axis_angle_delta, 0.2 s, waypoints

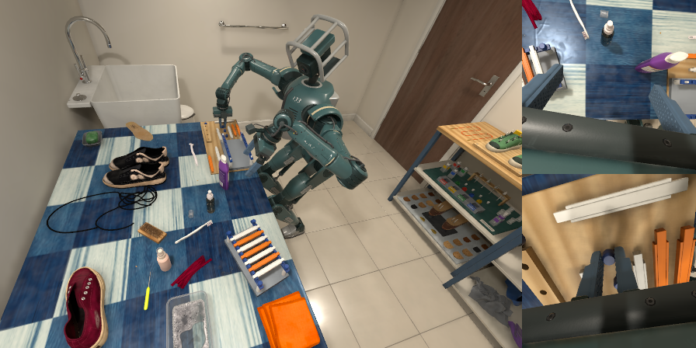R 417 -264 763, 0 0 -100, -100 0 0, 16. L 428 369 1015, 50 -8 -86, -18 -98 -1, 110. Base. Camera 622 1001 1594, -27 -67 -69, -96 28 10

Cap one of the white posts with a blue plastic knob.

right position: 0.0 0.0 0.2; rotation: 0.49 -0.87 0.02 0.1; gripper: 0.0
left position: 0.0 0.0 0.0
base: 0.0 0.0 0.0
